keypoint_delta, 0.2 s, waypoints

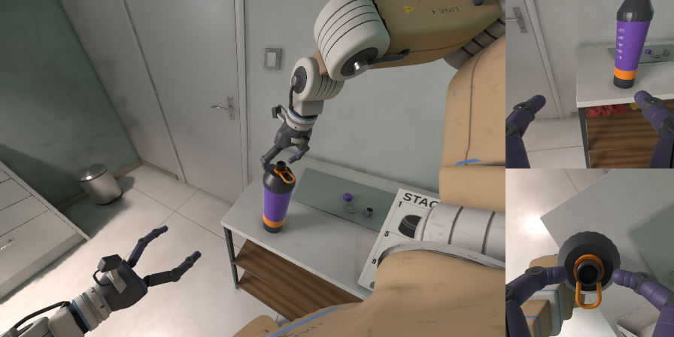R 79 290 370, -12 97 23, 89 0 46, 46, tips 0 -32 131, 0 31 130. L -183 400 204, 53 24 81, 84 0 -55, 103, tips 0 60 146, 0 -60 147. Base. Head -33 39. Camera 576, 0 63 78, 100 0 0

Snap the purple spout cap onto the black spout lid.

R501474509496501498504501502t500499500i500501500 L498500501506500494501500502t500500500i500500500 B500500500 E502500
